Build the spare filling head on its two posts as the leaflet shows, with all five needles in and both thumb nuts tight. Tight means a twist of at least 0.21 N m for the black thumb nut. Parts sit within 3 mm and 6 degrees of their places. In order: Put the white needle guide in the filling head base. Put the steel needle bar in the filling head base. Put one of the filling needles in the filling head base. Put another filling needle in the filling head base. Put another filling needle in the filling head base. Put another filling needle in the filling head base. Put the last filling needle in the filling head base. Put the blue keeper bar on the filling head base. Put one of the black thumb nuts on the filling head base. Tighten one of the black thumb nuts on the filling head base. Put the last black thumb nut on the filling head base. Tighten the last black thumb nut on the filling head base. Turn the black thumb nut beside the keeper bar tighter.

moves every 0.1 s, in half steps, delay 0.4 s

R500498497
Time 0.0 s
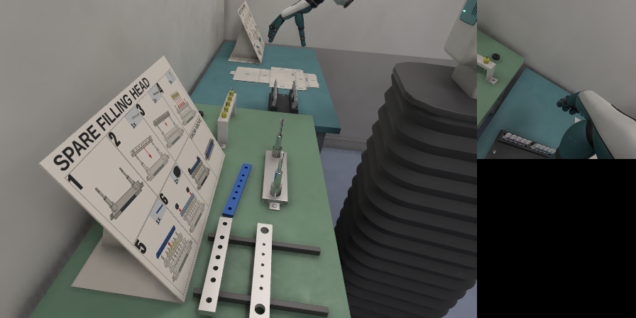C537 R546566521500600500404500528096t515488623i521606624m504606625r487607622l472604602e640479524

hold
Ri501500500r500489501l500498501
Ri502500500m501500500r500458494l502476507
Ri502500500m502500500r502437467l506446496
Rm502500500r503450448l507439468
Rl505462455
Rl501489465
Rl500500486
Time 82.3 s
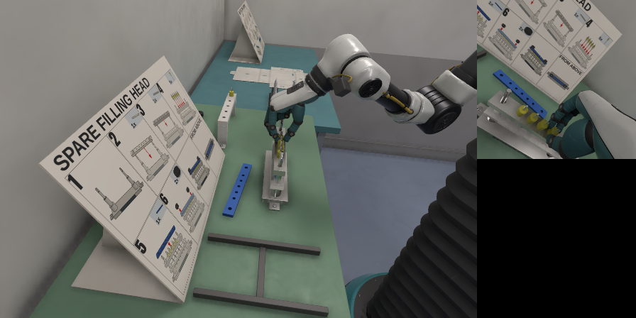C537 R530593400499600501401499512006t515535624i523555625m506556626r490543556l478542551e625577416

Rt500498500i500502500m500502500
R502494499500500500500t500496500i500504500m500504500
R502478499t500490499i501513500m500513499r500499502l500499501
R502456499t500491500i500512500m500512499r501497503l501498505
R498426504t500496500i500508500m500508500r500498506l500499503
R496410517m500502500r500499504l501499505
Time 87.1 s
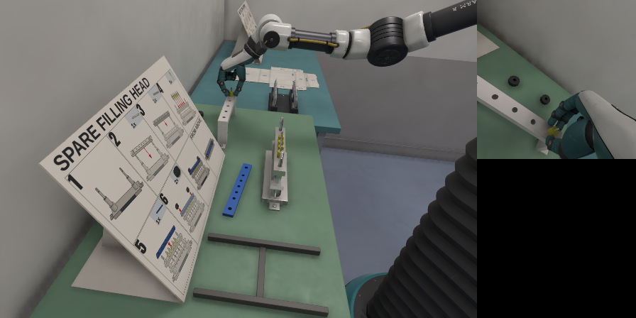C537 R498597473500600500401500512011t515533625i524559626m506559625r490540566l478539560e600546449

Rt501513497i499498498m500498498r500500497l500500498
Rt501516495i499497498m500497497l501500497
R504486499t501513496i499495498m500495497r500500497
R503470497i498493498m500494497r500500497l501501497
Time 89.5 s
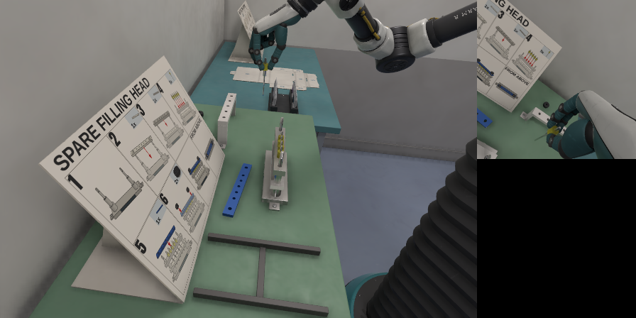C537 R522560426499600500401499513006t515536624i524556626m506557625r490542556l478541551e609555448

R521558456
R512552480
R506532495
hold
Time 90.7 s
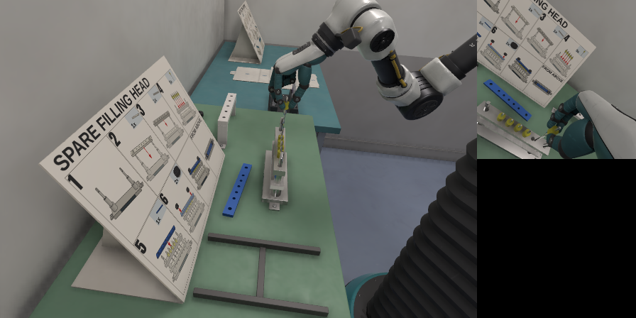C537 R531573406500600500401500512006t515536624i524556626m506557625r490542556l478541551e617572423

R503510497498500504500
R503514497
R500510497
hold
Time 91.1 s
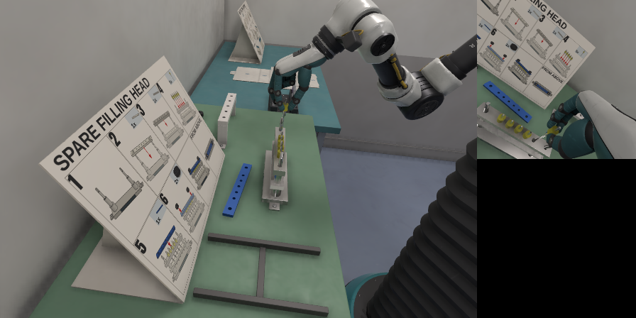C537 R531575406497600498401497512006t515536624i524556626m506557625r490542556l478541551e619573425

hold
hold
R504506499
R504518499
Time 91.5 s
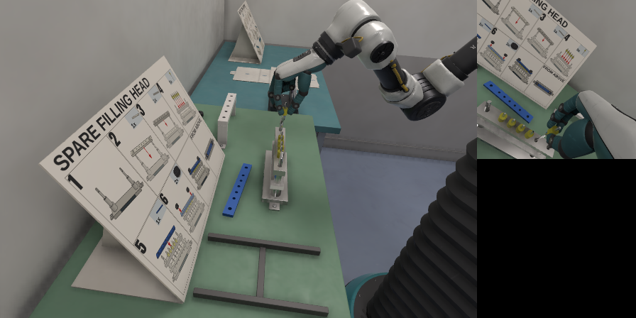C537 R531577406496600498401496512006t515536624i524556626m506557625r490542556l478541551e621573426

R504530499
R502534499501500502500
R502530499
R502524499
R502518499
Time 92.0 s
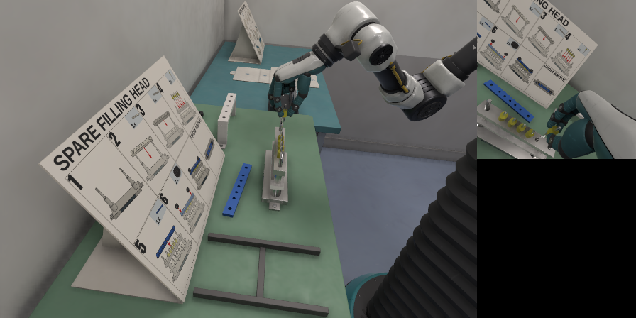C537 R531580406496600498401496512006t515536624i524556626m506557625r490542556l478541551e623574426

R503518500
R502510499
hold
hold
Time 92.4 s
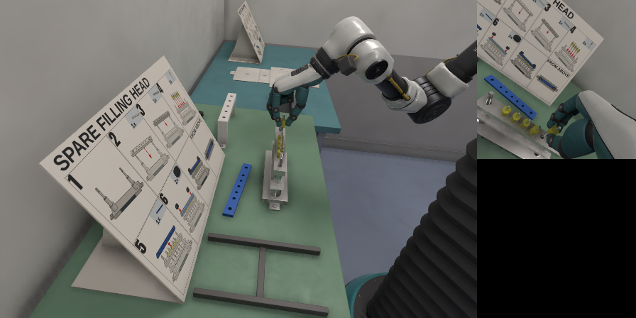C537 R531586406495600498401496512006t515536624i524556626m506557625r490542556l478541551e626576426

hold
R503508497
R503518497
R502524499
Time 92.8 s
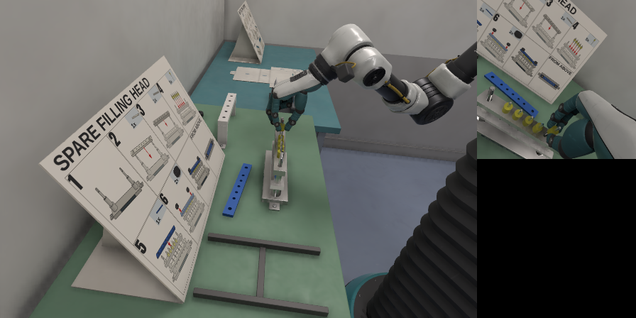C537 R531588406495600498401496512006t515536624i524556626m506557625r490542556l478541551e626576426

R502518499
R502510499
hold
R502498499
hold
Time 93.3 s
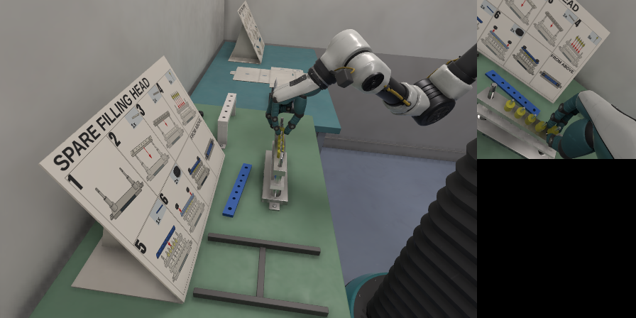C537 R531592406495600498401496512006t515536624i524556626m506557625r490542556l478541551e628577425

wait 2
Rt501509497i499495498m499495498
R500496497500502500500t500503499i500498499m500498499
Rt500499500i500501500m500501500
R502494499500500500500t500497500i500503500m501504500
R502480499t500495500i500505500m500505500
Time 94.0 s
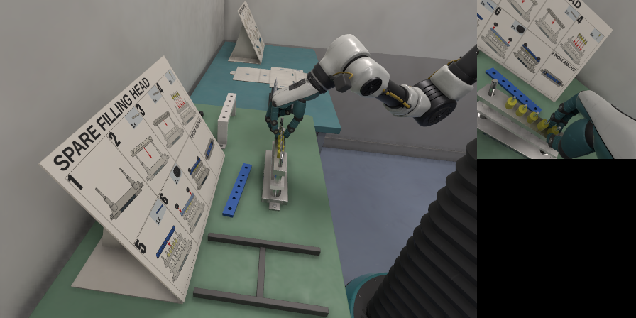C537 R531593406495600498401496512006t515536624i524556626m506557625r490542556l478541551e628577425

R502460499t500489500i500514500m500512500r500500503l500499502
R500432497501498502500t500493500i500511500m500509500r500499504l501498505
R499416496501494502500i499506500m500505500r500498507l500499504
R491426489503482500500r500500504
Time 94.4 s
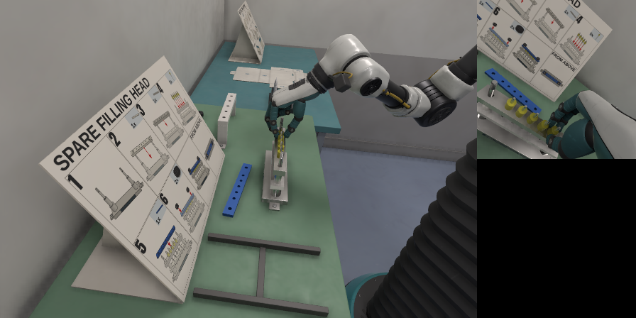C537 R531593406495600498401496513011t515533624i524558626m507559625r490542556l478541551e628577425

R484452484504472502500i500499500r500500504l500500502
R479486481507466502500
R476510481508462504500r500500502l501500502
R475520479508462504500r500500502l501500502
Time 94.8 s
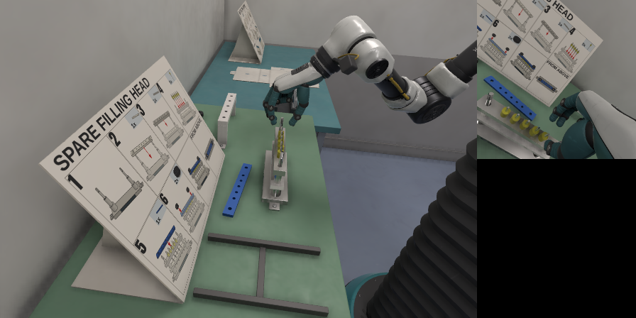C537 R531580405494600499401495510029t515525624i524569626m507569625r490541562l478540556e621574426

R478522480507462505500
R478522480505462503500r500499501
R478522480507462502500l500499501
R476522481508462504500
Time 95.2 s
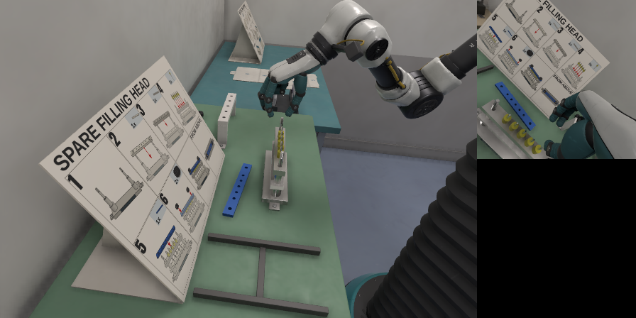C537 R526578402493600502401494486028t515525624i524568626m507568625r490541565l478540558e618572426

R478522480507462505500
R478524480507462505500
R478522480508462504500
R478522480508464504500
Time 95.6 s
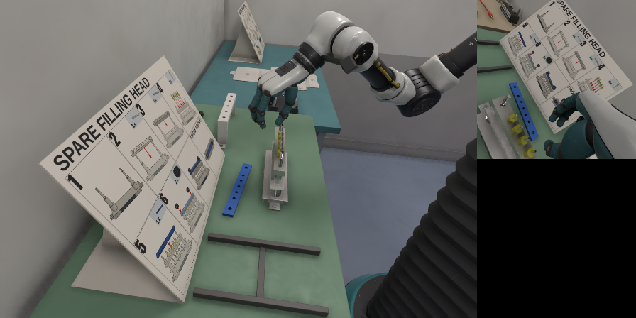C537 R521583399491599505409494460028t515525624i524568626m507568625r490540566l478539559e616571426

R479522481507464502500
R479522481505462503500
R477520482507462505500
R479522481507462505500
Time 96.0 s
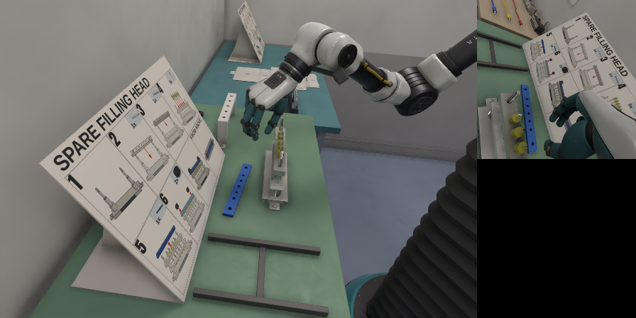C537 R516589395487599508422494437028t515525624i524568626m507568625r490540566l478539560e612569423

R479524481507464502500
R482534481507466502500
R484544484505472503500
R491546492504482502500
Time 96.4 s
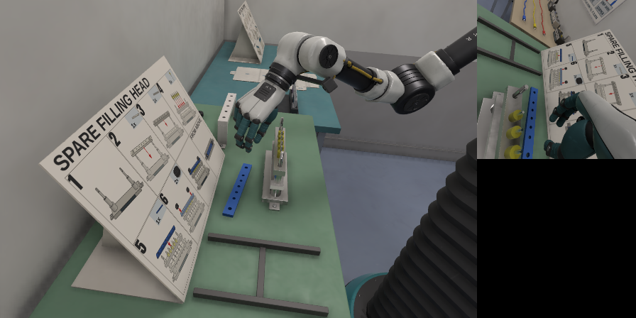C537 R511594391483598508441496419028t515525624i524568626m507568625r490540566l478539560e606566420

R496536495501492502500
R502518499
R504504499
hold
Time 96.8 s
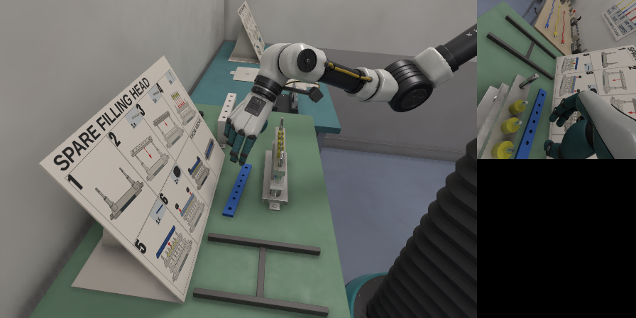C537 R506602388480598508460499408028t515525624i524568626m507568625r490540566l478539560e601562415

hold
hold
R502508499
R500520497
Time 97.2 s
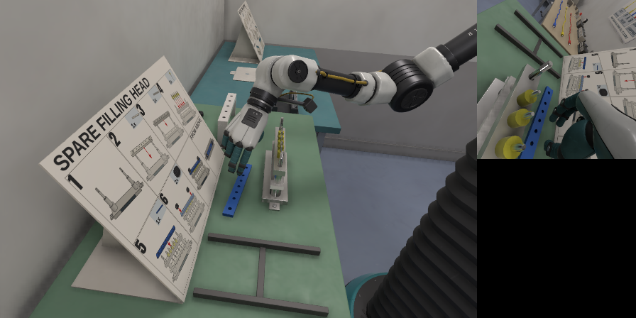C537 R506606388479597508462500407028t515525624i524568626m507568625r490540566l478539560e602563415

R501530494
R499532496503498500500
R500530497
R502520499
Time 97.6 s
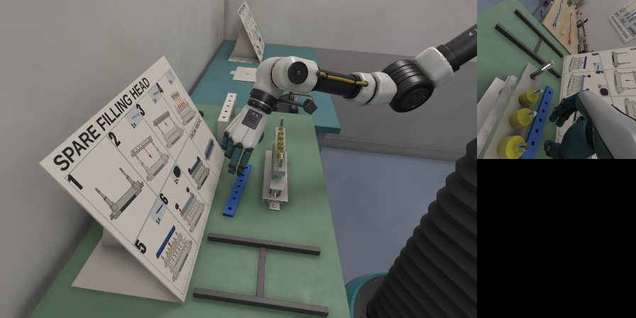C537 R506608388479597508462500408028t515525624i524568626m507568625r490540566l478539560e602563414

R504508499
R505504503
R507502515i500501500
R509502529i500501500
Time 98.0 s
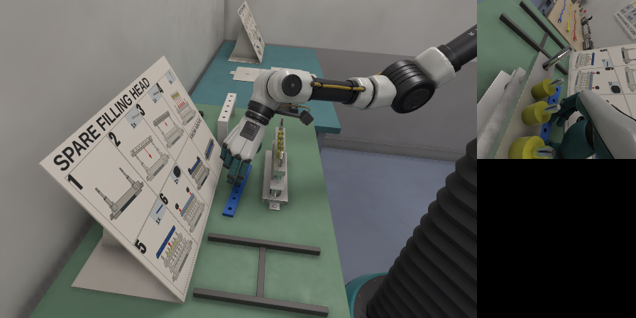C537 R505614387479597509463501407028t515525624i524567625m507568625r490540566l478539560e601562412

R512502542
R513502549
R514502551
R514502551i500496499
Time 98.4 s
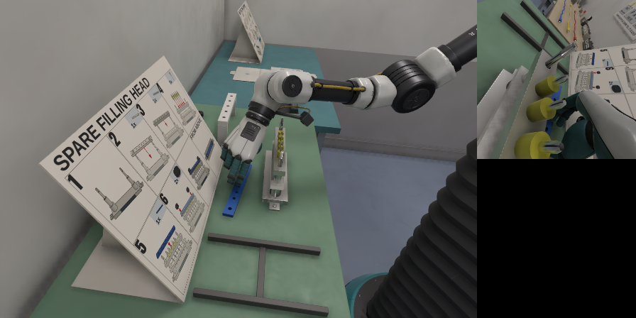C537 R506614389479597509463500407029t515525624i524570626m507568625r490540566l478539560e601562414

R515502550
R515500550i500495499
R514500551
R513500549
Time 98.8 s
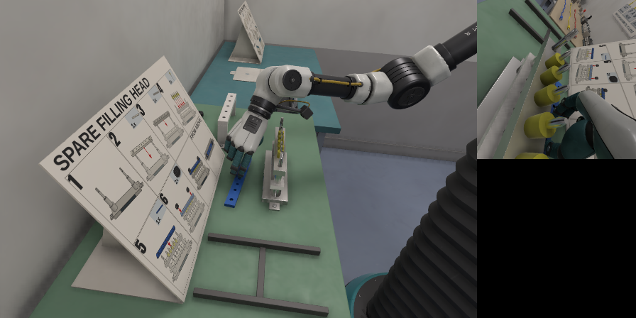C537 R508614399479597508463500407030t515525624i524571626m507568625r490540566l478539560e603563422

R514500551i499496500
R514500551
R515500550
R514500548
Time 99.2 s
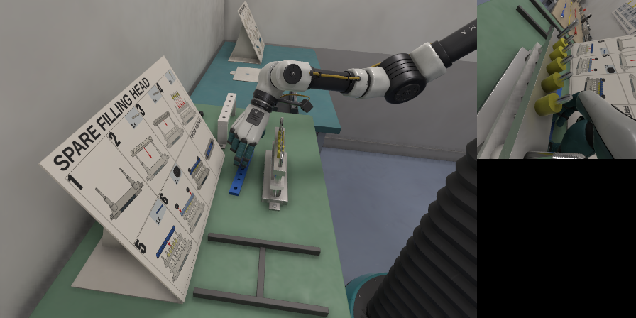C537 R509615408479597509463500407029t515525624i524569625m507568625r490540566l478539560e605562429

R514500551i500496499
R513500549
R515500550
R515500550
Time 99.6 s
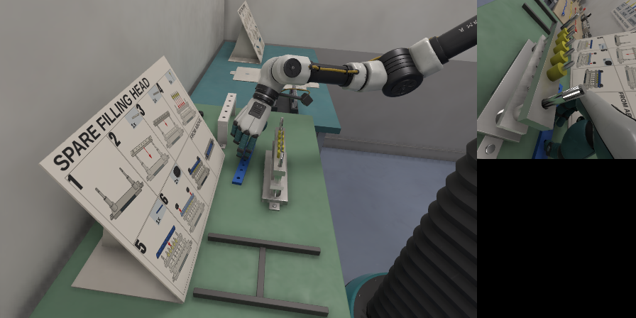C537 R511614418479597509463500407028t515525624i523568626m507568625r490540566l478539560e607561437

R515500550i500498500
R513500549
R513500549i500498500
R513500549
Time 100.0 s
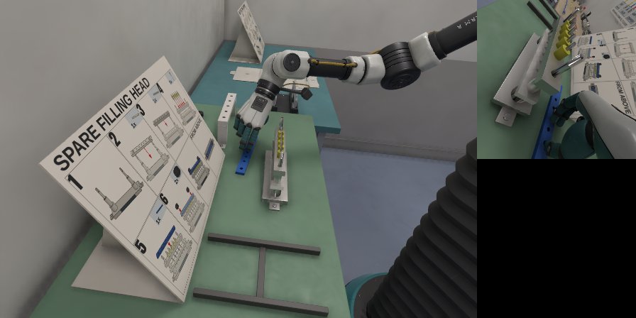C537 R513615427479597509463500407028t515525624i523567625m507568625r490540566l478539560e609559444

R514500548
R514500551
R515500550
R515500550
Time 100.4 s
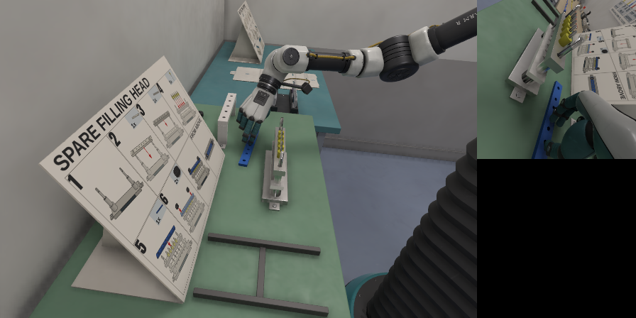C537 R515614436479597509463500407028t515525624i524568626m507568625r490540566l478539560e610556450

R514500548i500498499
R513500547
R513500544
R511496538
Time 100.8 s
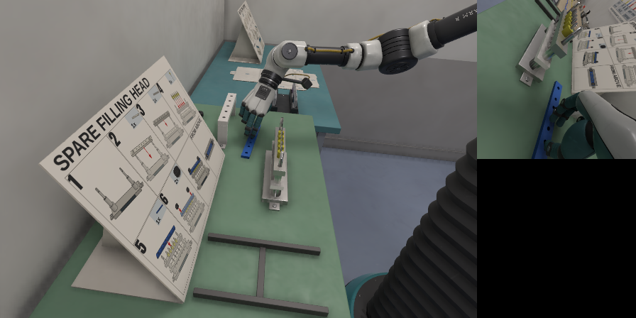C537 R517614446479597509463500407028t515525624i524568626m507568625r490540566l478539560e611552455

R509480524
R506462508500500500500
R504452499i499500500
R503456497i500501500
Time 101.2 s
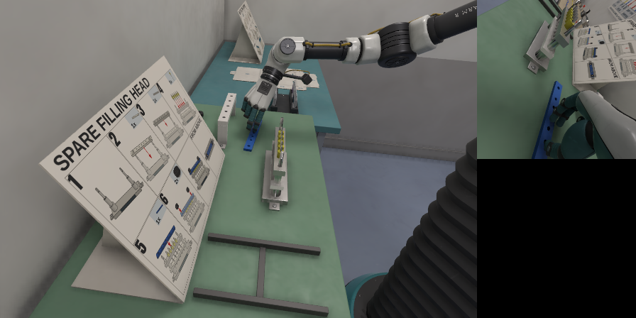C537 R519615454479597509463500407029t515525624i524569625m507568625r490540566l478539560e611549458

R503470497
hold
Ri500501501
hold
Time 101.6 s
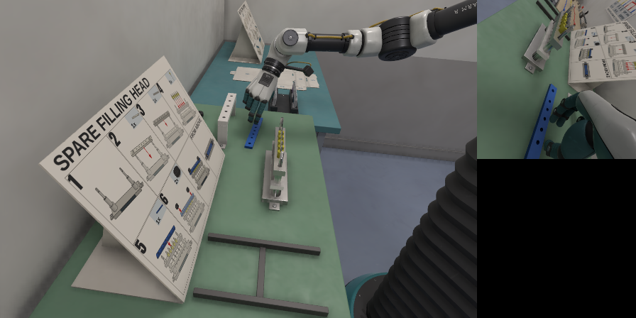C537 R519608456479597509463500407028t515525624i523567625m507568625r490540566l478539560e613546463

hold
Rt500499500i500502500m500499500
Rt500492502i499511502m499493496
Rt500478502i496524502m498479477
Rt501469499i493531498m499477461
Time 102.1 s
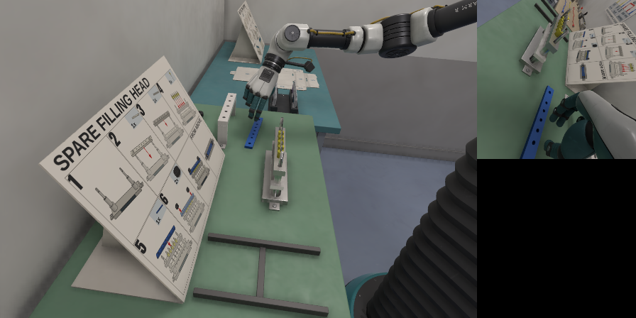C537 R519606456479597509463500407028t515525624i524568626m507568625r490540566l478539560e614545463

Rt501472497i494524496m498487461
Rm500495475
Ri498508497m501499488
Ri498504498m501499494
hold
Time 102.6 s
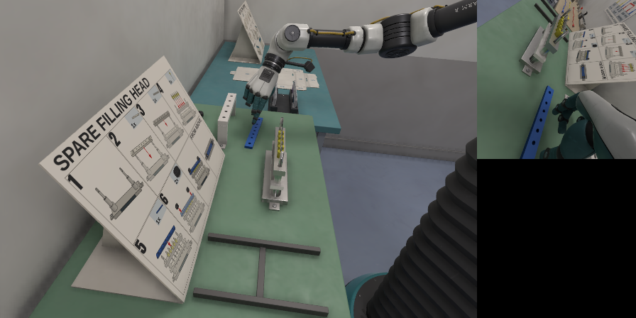C537 R519606456479597509463500407056t515499626i520595627m504546594r490540566l478539560e613545463

hold
Ri500504499
hold
R502494499500502500500t500514502i500490501
